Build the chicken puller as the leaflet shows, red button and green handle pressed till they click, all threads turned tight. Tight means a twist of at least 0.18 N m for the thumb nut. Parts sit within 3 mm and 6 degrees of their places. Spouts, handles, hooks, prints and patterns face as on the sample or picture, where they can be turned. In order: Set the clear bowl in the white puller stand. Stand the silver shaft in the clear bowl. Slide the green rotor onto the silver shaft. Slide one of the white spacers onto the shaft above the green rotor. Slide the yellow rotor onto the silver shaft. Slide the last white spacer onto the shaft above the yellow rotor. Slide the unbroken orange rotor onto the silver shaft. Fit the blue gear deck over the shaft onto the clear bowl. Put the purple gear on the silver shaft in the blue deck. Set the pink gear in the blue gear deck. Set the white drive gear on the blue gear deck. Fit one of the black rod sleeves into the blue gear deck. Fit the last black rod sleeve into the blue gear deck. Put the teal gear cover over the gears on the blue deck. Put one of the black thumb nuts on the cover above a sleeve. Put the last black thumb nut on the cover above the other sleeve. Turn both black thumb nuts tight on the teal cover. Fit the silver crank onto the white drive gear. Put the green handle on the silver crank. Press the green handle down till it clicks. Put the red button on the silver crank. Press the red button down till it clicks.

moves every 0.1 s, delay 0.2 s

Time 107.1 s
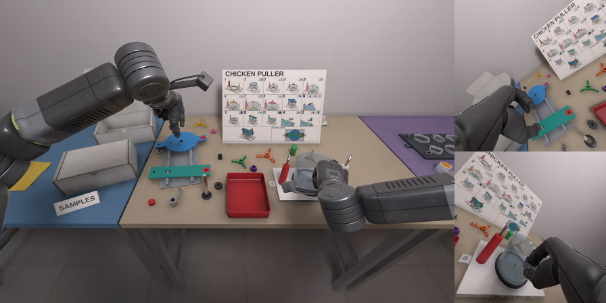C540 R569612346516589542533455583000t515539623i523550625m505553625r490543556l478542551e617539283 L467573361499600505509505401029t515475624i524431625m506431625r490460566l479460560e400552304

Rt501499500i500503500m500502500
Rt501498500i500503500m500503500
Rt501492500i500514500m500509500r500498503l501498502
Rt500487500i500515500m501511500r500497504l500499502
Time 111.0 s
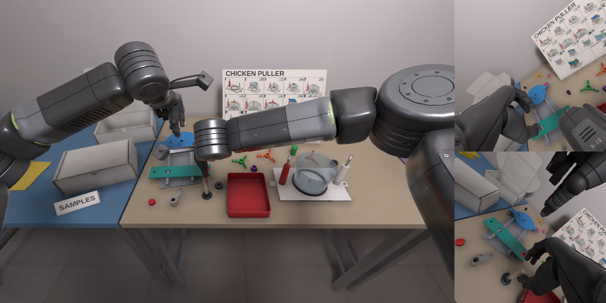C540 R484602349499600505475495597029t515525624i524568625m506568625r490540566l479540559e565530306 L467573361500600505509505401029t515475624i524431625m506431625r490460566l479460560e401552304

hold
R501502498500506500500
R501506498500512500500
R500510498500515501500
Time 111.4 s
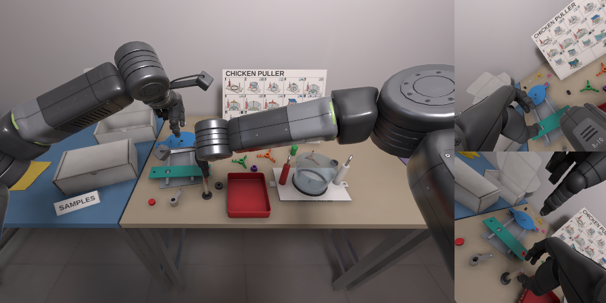C540 R484602349499600505475495597029t515525624i524568625m506568625r490540566l479540559e565530306 L467573361500600505509505401029t515475624i524431625m506431625r490460566l479460560e401552304

R500511499501514501500
R501512499501509500500
R501511498
R501508498
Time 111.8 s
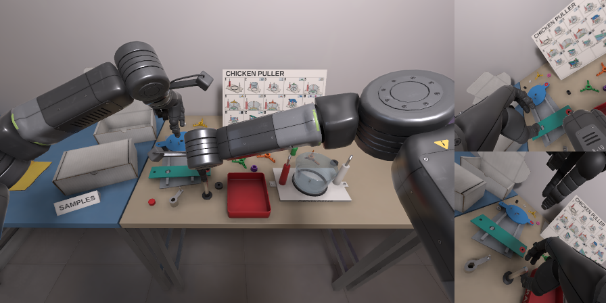C540 R484606349499600505495495600029t515525624i524568625m506568625r490540566l479540559e560532307 L467573361500600505509505401029t515475624i524431625m506431625r490460566l479460560e401552304

R501504499
R501502499
hold
hold
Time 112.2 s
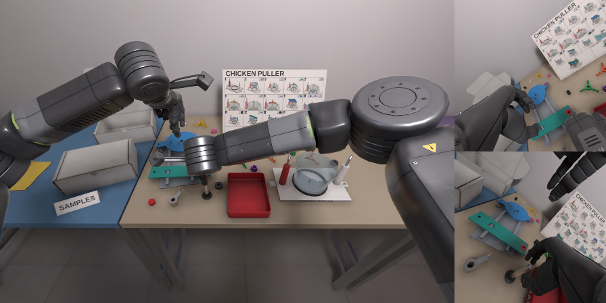C540 R484610349500600506496494600029t515525624i524568625m506568625r490540566l479540559e559535308 L467573361500600505509505401029t515475624i524431625m506431625r490460566l479460560e401552304

Rt500502500i500497500m500498500
Rt500508500i500491500m500492500
Rt500511500i500488500m500489500
Rt500510500i500494500m500495500
Rt500503500i500496500m500495500
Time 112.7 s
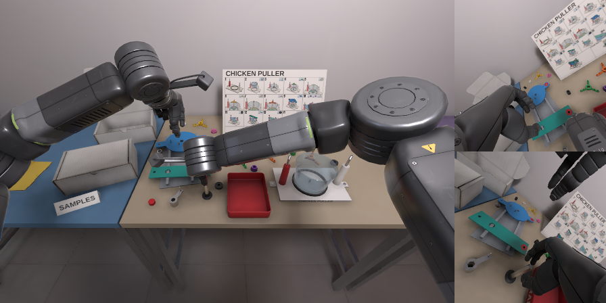C540 R484610349500600506496494600023t515527624i524565626m506566625r490540566l479540559e559535308 L467573361500600505509505401029t515475624i524431625m506431625r490460566l479460560e401552304

Rt500503500i500498500
Rt500502499i499496499m500498499
Rt501508497i499494498m500496498r500500498l500500498
Rt501511496i498493497m500495497r500500497
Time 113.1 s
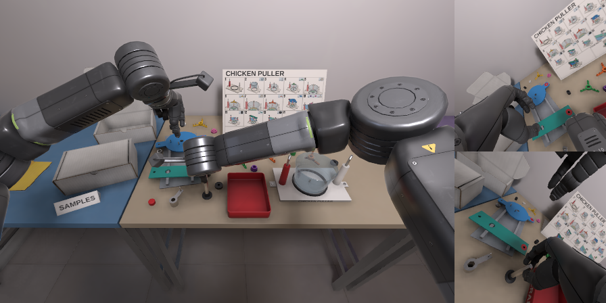C540 R484610349500600505496495600008t515535624i524558626m506558625r490540566l479540559e559535308 L467573361500600505509505401029t515475624i524431625m506431625r490460566l479460560e401552304

Rl501500497
Rt501510497m500495498r500500497
Rr500500497l501501498
Rl500500498
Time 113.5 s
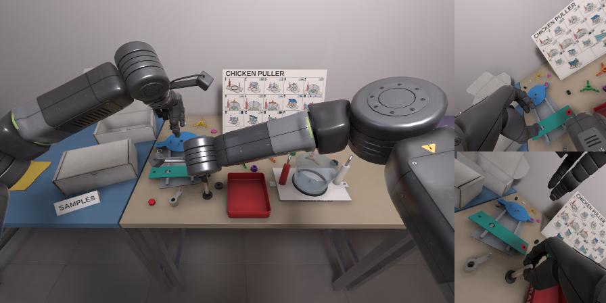C540 R484610349500600505496495600004t515537623i523555625m506556624r490540563l479540557e559535308 L467573361500600505509505401029t515475624i524431625m506431625r490460566l479460560e401552304

R501497499r500500497l500500498
R502489498e499491498
R504479497500501500500i499494498r500501497l500501498
R514466492500503500500
